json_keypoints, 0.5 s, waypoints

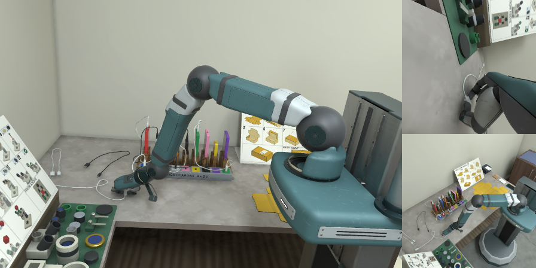R 575 -391 -1, 5 -60 -80, 100 2 4, 2, tips 18 34 106, 18 58 108, 7 45 63. Base. Camera 425 738 707, -10 -93 -37, -99 7 10
{"arm": {"points": [569.1, -319.4, 95.1, 563.8, -391.3, -1.5, 586.2, -390.7, -0.5], "thumb": [17.9, 33.8, 106.0], "index": [18.4, 57.6, 108.1], "middle": [6.6, 44.8, 62.8]}, "base": [0.0, 0.0, 0.000]}

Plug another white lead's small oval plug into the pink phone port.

{"arm": {"points": [555.6, -298.4, 72.5, 565.6, -393.6, -0.7, 585.7, -389.8, -0.1], "thumb": [18.3, 38.0, 104.2], "index": [19.7, 51.0, 104.8], "middle": [6.6, 44.8, 63.1]}, "base": [-0.1, 0.0, 0.000]}
